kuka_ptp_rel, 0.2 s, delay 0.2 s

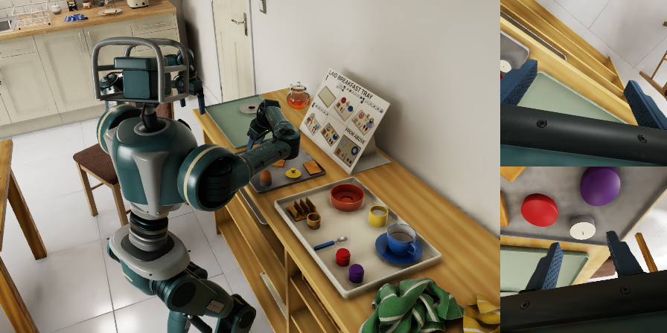R joints 83 1 -89 56 -79 68 137, 538 112 66, -3 43 -90, -100 -8 0, 56. L joints 103 66 -84 105 100 -105 41, 420 332 215, 0 0 -100, -1 100 0, 110. Torso joints 381. Base. Camera -550 -1000 976, 58 61 -55, 69 -72 -6

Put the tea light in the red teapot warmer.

R: PTP_REL {A1 -0.46, A2 -2.48, A3 -0.17, A4 -2.84, A5 -0.14, A6 -0.37, A7 -0.48}
